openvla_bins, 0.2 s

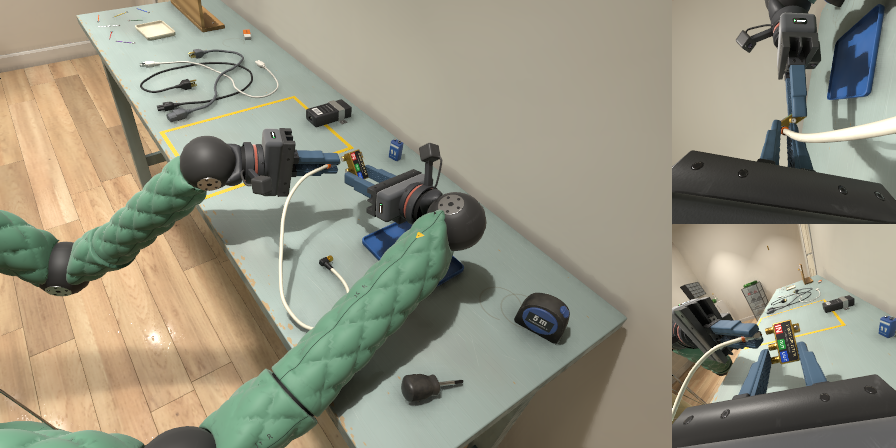R 44 -86 831, -65 -40 65, 76 -34 55, 37. L -9 -106 813, 96 -4 29, -17 72 67, 10. Camera 631, 4 -72 -69

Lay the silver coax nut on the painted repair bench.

131 128 129 124 131 129 0 123 131 125 131 128 131 19
